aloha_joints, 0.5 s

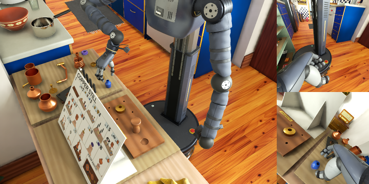R joints 40 56 -87 132 5 -77 94, 377 -174 888, 2 6 -100, 100 -10 1, 54, tips 15 13 125, 24 81 126, 6 81 125, -10 41 66, -21 39 60. L joints 9 26 -38 26 70 -80 -120, 113 366 584, -58 21 -79, 33 94 1, 37, tips 15 -21 124, 21 -72 126, 4 -73 125, -13 -73 121, -28 -75 109. Torso joints 797. Base. Camera 1017 637 1758, -53 -48 -70, -67 74 0
[0.161, 0.454, -0.667, 0.450, 1.223, -1.405, -2.092, 0.39, 0.015, -0.021, 0.124, 0.021, -0.072, 0.126, 0.004, -0.073, 0.125, -0.013, -0.073, 0.121, -0.028, -0.075, 0.109, 0.699, 0.977, -1.525, 2.312, 0.080, -1.348, 1.638, 0.56, 0.015, 0.013, 0.125, 0.024, 0.081, 0.126, 0.006, 0.081, 0.125, -0.010, 0.041, 0.066, -0.021, 0.039, 0.060, 0.797, 0.000, 0.000, 0.000]

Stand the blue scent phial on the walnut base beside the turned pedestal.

[0.162, 0.453, -0.667, 0.448, 1.223, -1.405, -2.093, 0.39, 0.015, -0.020, 0.124, 0.021, -0.073, 0.125, 0.004, -0.073, 0.125, -0.013, -0.073, 0.121, -0.028, -0.075, 0.109, 0.716, 0.939, -1.535, 2.297, 0.100, -1.401, 1.582, 0.56, 0.015, 0.013, 0.125, 0.024, 0.081, 0.126, 0.006, 0.081, 0.125, -0.010, 0.041, 0.066, -0.021, 0.039, 0.060, 0.797, 0.000, 0.000, 0.000]
